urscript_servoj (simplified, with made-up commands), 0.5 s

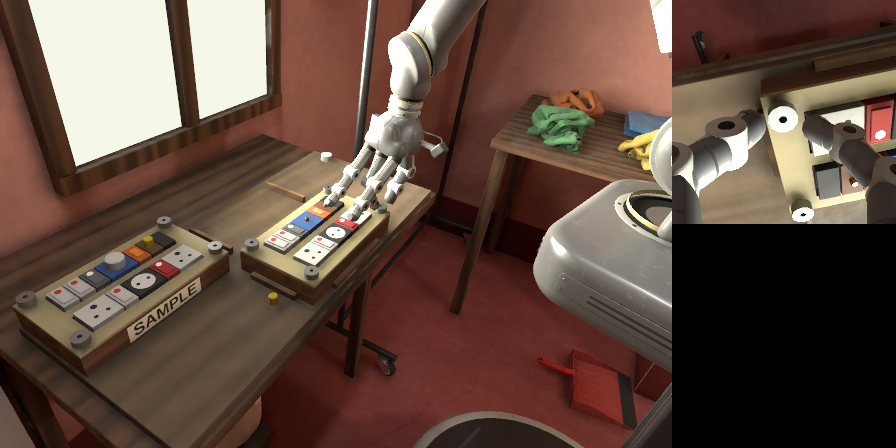R joints -1 28 2 123 2 33 -108, 508 49 102, 2 10 -99, -6 99 10, 28, tips 0 -26 176, 30 124 157, 0 24 178, -30 122 159. Torso joints 768. Camera 4 662 566, 59 -57 -57, -66 -75 7
servoj([-0.0212, 0.4806, 0.0317, 2.1437, 0.0313, 0.5765, -1.8826])
rq_move(209)
set_thumb([0.000, -0.026, 0.176])
set_index([0.030, 0.124, 0.157])
set_middle([0.000, 0.024, 0.178])
set_ring([-0.030, 0.122, 0.159])
set_torso([0.768])

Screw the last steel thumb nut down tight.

servoj([0.1776, 0.5120, 0.2539, 2.1480, -0.1837, 0.5373, -2.5055])
rq_move(210)
set_thumb([0.000, -0.026, 0.175])
set_index([0.030, 0.124, 0.158])
set_middle([0.000, 0.023, 0.178])
set_ring([-0.030, 0.125, 0.156])
